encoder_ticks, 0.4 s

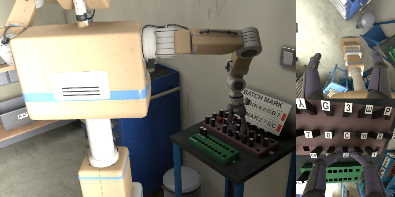R joints 75 81 -121 92 -49 -7 -119, 202 -571 59, -8 -6 -100, -76 -64 10, 17, tips 0 -17 146, 0 17 147. L joints 125 4 -110 84 -76 37 -101, 398 99 388, 0 0 -100, 0 -100 0, 126, tips 0 75 146, 0 -74 147. Torso joints 709. Base. Camera -1059 -342 859, 89 11 -44, 9 -99 -8
2896,2968,675,3095,1492,1972,690,17,0,-17,146,0,17,147,3472,2088,791,3006,1183,2465,896,126,0,75,146,0,-74,147,709,0,0,2048

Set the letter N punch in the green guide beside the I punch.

2896,2967,675,3095,1493,1972,691,0,0,-6,143,0,4,142,3472,2088,791,3006,1183,2465,896,126,0,75,146,0,-74,147,709,0,0,2048
